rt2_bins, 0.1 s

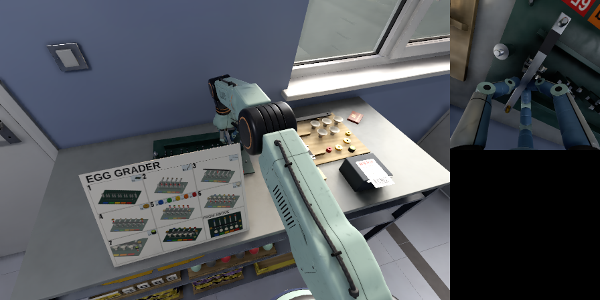R 678 10 45, -4 -9 -100, 7 99 -9, 10, tips 0 -18 147, 9 6 144, -8 6 144. Base. Head -15 48. Camera 45 190 704, 65 -17 -74, -26 -97 0

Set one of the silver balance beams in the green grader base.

0 128 128 129 128 128 128 242 128 121 131 129 131 129 127 131 129 128 128 128 128 128
